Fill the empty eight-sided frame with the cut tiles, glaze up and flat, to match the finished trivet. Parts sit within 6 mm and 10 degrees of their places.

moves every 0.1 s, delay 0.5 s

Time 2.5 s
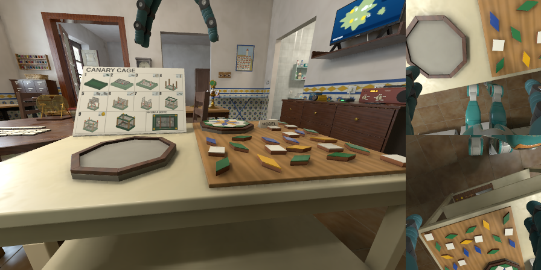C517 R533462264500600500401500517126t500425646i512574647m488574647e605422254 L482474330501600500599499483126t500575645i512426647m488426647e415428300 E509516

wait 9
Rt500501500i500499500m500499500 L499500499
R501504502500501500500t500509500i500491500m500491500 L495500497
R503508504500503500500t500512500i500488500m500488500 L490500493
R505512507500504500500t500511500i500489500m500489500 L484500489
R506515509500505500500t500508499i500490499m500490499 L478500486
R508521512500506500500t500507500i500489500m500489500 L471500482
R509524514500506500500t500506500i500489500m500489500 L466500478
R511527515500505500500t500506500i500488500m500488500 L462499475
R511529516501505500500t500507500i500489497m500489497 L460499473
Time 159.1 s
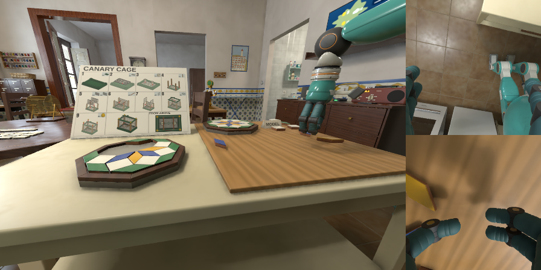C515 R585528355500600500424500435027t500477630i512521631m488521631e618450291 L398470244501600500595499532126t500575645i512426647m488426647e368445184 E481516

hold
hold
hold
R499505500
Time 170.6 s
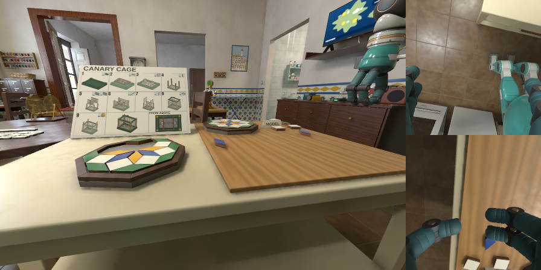C516 R617510358500600500406500467026t500478629i512521631m488521631e628446284 L402472250501600500595499532126t500575645i512426647m488426647e372447190 E481516

B503485513
B504480517
B505476521
B506473525
B507469528
B508467529
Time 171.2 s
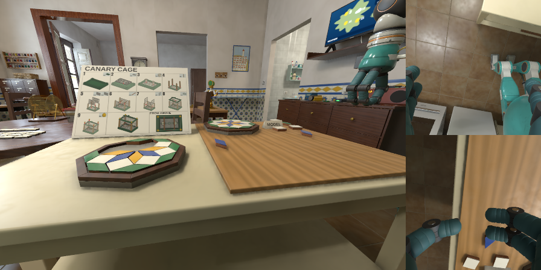C515 R613507355500600500406500466026t500478629i512521631m488521631e625444282 L399470244501600500595499533126t500575645i512426647m488426647e370445184 E481516

B508465531
B508464533
B508463534
B509463533
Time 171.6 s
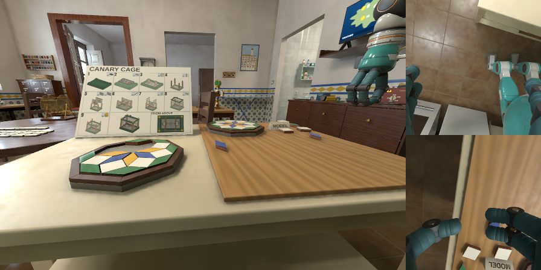C516 R612508362500600500406500465026t500478629i512521631m488521631e625445291 L399470249501600501594499534126t500575645i512426647m488426647e372445188 E481516

B509464532
B508466531
B507468529
B506470527
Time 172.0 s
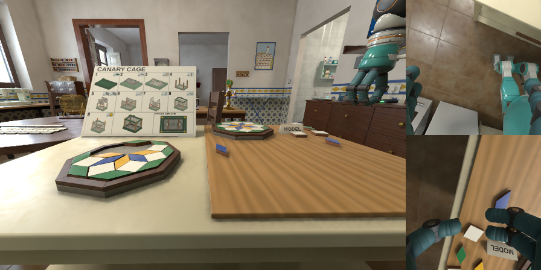C516 R614510360500600500407500464026t500478629i512521631m488521631e627447289 L402472246501600501594499534126t500575645i512426647m488426647e376447185 E481516

B506473524
B505477520
B504482516
B503487512
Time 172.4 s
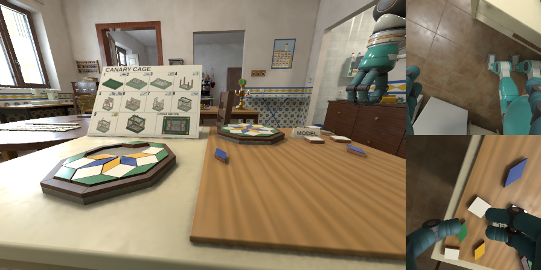C516 R614511358500600500406500465026t500478629i512521631m488521631e627448287 L401474246501600500594499533126t500575645i512426647m488426647e374448185 E481516

B502492508
hold
hold
hold
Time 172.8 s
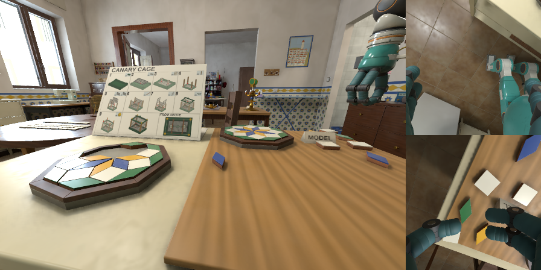C516 R617506351500600500406500466026t500478629i512521631m488521631e628443279 L403469241501600500595499533126t500575645i512426647m488426647e374443180 E481516

hold
hold
R501505501t500499500i500501500m500501500
R502510502
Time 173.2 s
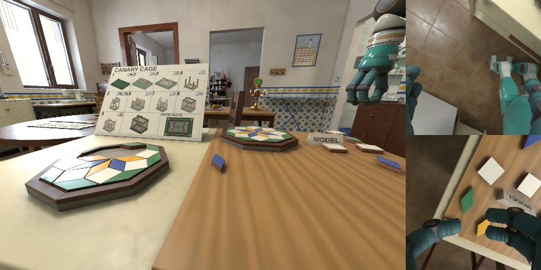C516 R615512356500600500406500466026t500478629i512521631m488521631e627449282 L401475246501600500595499533126t500575645i512426647m488426647e372450185 E481516

R502516502
R502521502
R503527502
R503531502
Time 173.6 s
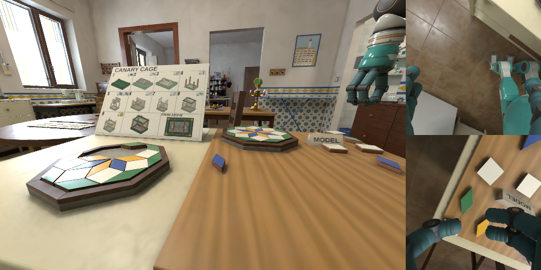C516 R614510354500600500406500465026t500478629i512521631m488521631e625446281 L400472242501600500594499533126t500575645i512426647m488426647e371447182 E481516

R503530502
R502525503
R502518502
R501513501
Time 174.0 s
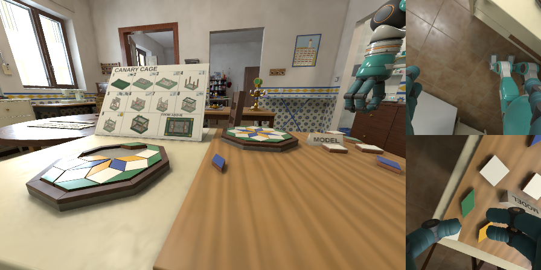C516 R614517355500600500406500465028t500477630i512522631m488522631e625448283 L400472242501600500594499533126t500575645i512426647m488426647e371447182 E481516

R501506501
hold
R500500500
hold
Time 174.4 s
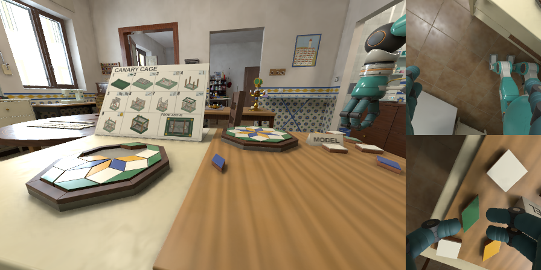C516 R615528356500600500406500465028t500477630i512522631m488522631e624450285 L400472242501600500594499533126t500575645i512426647m488426647e371447182 E481516

R500501500
R501505502
R501509503
R500510503
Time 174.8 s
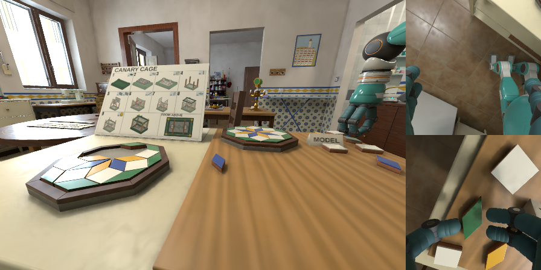C516 R616532356500600500406500465028t500477630i512522631m488522631e624450286 L400472242501600500594499533126t500575645i512426647m488426647e371447182 E481516

R500509501
R500505500
hold
hold
Rt500506500i500495500m500494500
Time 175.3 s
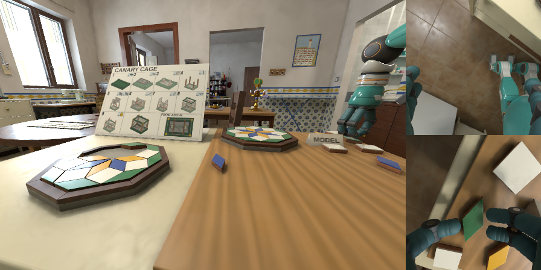C516 R616534357500600500406500465028t500477630i512522631m488522631e623452287 L400472242501600500594499533126t500575645i512426647m488426647e371447182 E481516

R500500500
Ri500495500
Rt500499499i500499499m500499499
Rt500501498i500498498m500497498
Rt500502498i500497498
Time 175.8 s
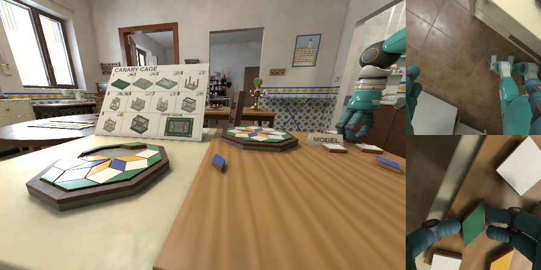C516 R616536357500600500406500465028t500477630i512522631m488522631e623452288 L400472242501600500594499533126t500575645i512426647m488426647e371447182 E481516

R500497500t500503499m500497499
R500490500
R498483500t500504499m500497499
R493477499500501500500t500504498i500497499
R482477497500503500500t500505497m500496498
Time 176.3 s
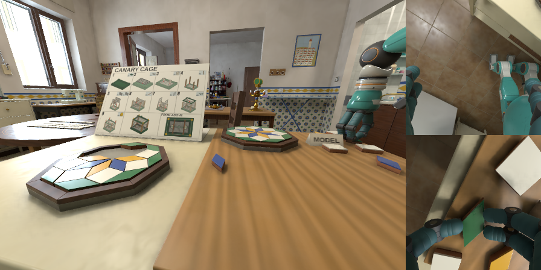C516 R616536357500600500406500465021t500480629i512518630m488518631e623452288 L400472242501600500594499533126t500575645i512426647m488426647e371447182 E481516

R469482496500505500500
R458489495500506500500
R450496494500506501500
R447499493499506501500
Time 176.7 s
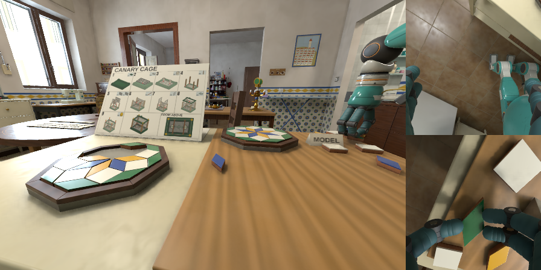C516 R616532357500600500406500465021t500480629i512518630m488518631e623451287 L400472242501600500594499533126t500575645i512426647m488426647e371447182 E481516

R447500493499506500500
R446500494500506500500
R447500494500506500500e488505519
R447500494500506501500e485503521
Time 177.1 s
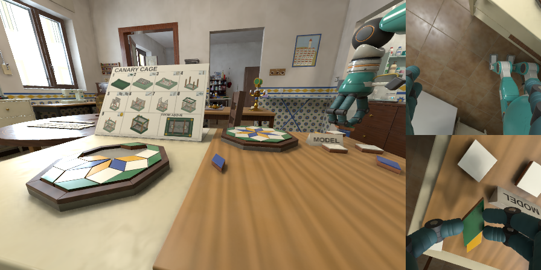C516 R603527357501600500404501473021t500480629i512518630m488518631e625452288 L401475246501600500595499533126t500575645i512426647m488426647e372450185 E481516

R447500493499506501500
R447500493499506500500
R447500494500506500500
R447500494500506501500
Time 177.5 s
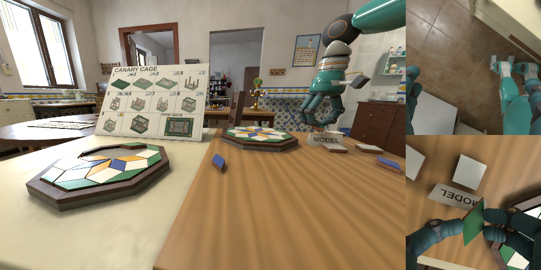C516 R578524352500600500402500481021t500480629i512518630m488518631e619452293 L400472242501600500594499533126t500575645i512426647m488426647e371447182 E481516

R447500493500506501500
R447500493500506500500e466504525
R447499493500506500500
R447499494500506500500
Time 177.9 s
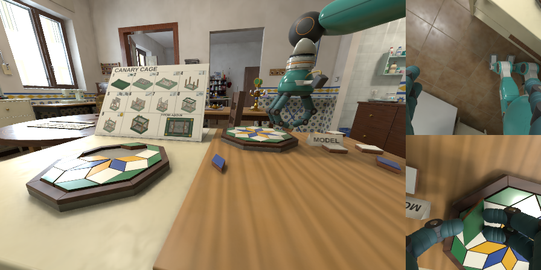C516 R557525349501600500400501492021t500480629i512518630m488518631e611456302 L400473245501600500595499531126t500575645i512426647m488426647e370448185 E481516

R447500494499506501500
R447500494500506501500
R447500494500506500500e455501516
R447500493500506500500
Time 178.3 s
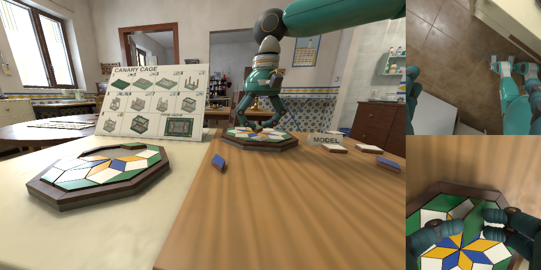C516 R534524347500600500400500501021t500480629i512518630m488518631e598457314 L400472246501600500595499531126t500575645i512426647m488426647e370447186 E481516

R447500493500506500500
R447500493500505501500
R447500494500505501500
R446499494500506500500
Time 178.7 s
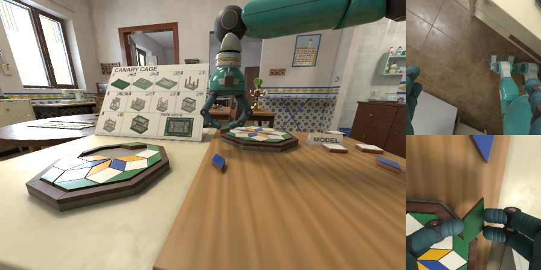C516 R508524343500600500400500508021t500480629i512518630m488518631e577459323 L400472242501600500594499533126t500575645i512426647m488426647e371447182 E481516

R447499494500506500500e449499496
R448500493500506501500
R447500493501506501500
R448502494501506500500
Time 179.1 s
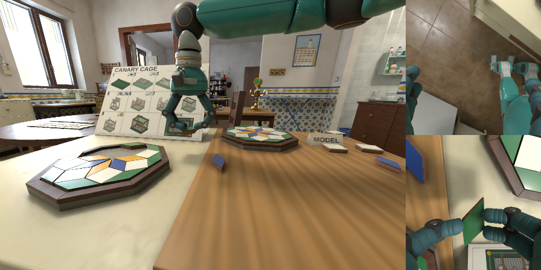C516 R486524340500600500401500516021t500480629i512518630m488518631e556461326 L400472242501600500594499533126t500575645i512426647m488426647e371447182 E481516

R450502494500506500500
R456505494500506500500
R464507496501506501500
R474510498501505501500t500505497i500496499m500495498
